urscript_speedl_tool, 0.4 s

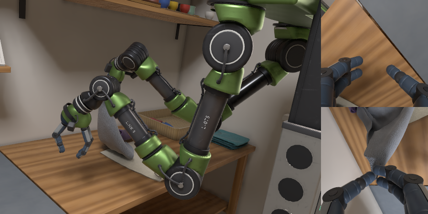R -183 245 1115, -33 89 30, 44 43 -79, 0, tips 0 -8 143, 12 6 144, -12 10 145. L -232 380 852, -10 99 8, -100 -10 0, 39, tips 0 29 146, 12 -27 147, -12 -28 147. Base. Camera 533, 3 23 97, 99 -13 0

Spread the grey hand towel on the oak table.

speedl(in_tool([-0.004, -0.022, -0.015, 0.00, -0.01, 0.54]), a=5) # right
rq_move(255) # right
set_thumb([0.000, 0.000, 0.000]) # right
set_index([0.000, -0.003, 0.001]) # right
set_middle([0.000, 0.000, 0.000]) # right
speedl(in_tool([0.004, -0.010, -0.001, -0.02, -0.03, 0.00]), a=5) # left
rq_move(176) # left
set_thumb([0.000, 0.000, 0.000]) # left
set_index([0.000, 0.000, 0.000]) # left
set_middle([0.000, 0.000, 0.000]) # left
set_base([0.000, 0.000, 0.000])
